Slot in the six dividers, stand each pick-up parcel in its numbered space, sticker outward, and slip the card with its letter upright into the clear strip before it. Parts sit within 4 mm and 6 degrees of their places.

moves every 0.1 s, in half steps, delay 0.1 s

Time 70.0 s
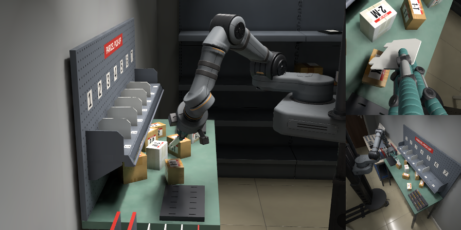C517 R506634640494568573542435563007e538537610

R495476597466576520500
R494476595469576521500
R497476597467578522500
R497476597467576524500
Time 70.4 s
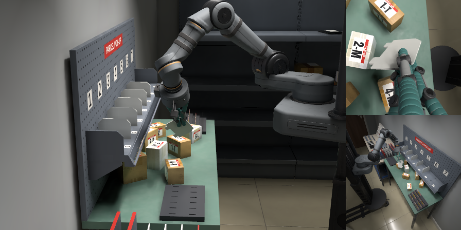C517 R506629661519585548583460539007e535529640

R495474597468576526500
R493472598468576526500
R492470596468576528500
R493470598470576527500
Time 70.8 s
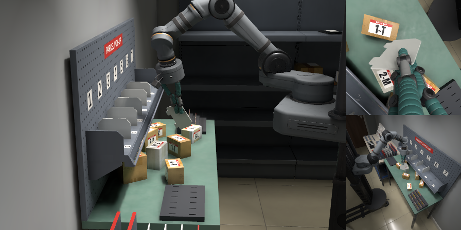C517 R504623682519597513598482491007e542525667

R493470600469576530500
R491470600469574530500
R489466601469574530500
R489466601469576530500
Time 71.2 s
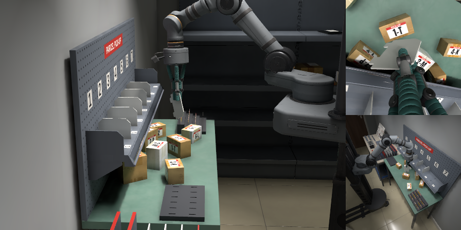C517 R502616704496599484580493440007e554524690

R488466603467576530500
R487466606465574531500
R484468604465572531500
R481470607463574531500
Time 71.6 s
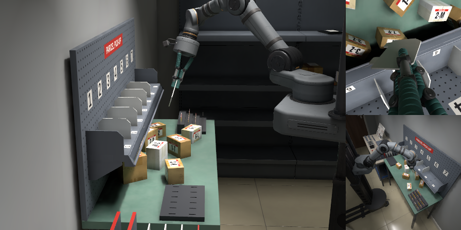C517 R499608727462588471537486408007e566527708

R473472608461572532500e548532567
R465476610459572532500
R453488605457570533500
R438498603457568531500
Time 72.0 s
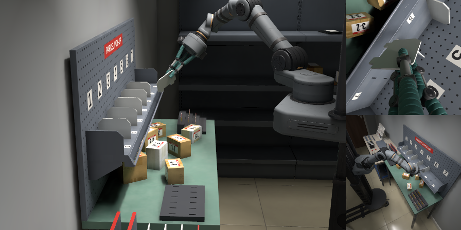C517 R492602751428566477492460409007e574535721

R424510599455568532500
R418520590452566530500
R426526575456558527500
R435526556462548521500
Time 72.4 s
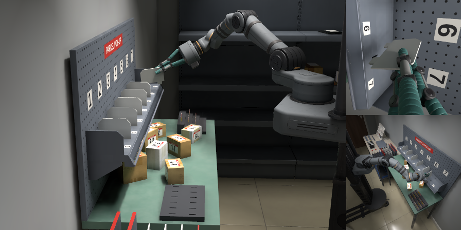C517 R476605772410543497468427439007e570549728

R454522530477530513500
R471518506491514505500
R484510496
R494506493500500500500
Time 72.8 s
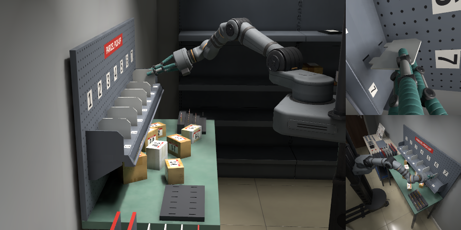C517 R470608777407537506465420452007e565553728

hold
hold
hold
hold
R498500499
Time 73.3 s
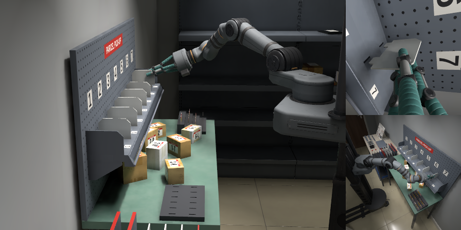C517 R470609776407537506465419452007e565554728

hold
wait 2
R500502500
R498508501
R496510501
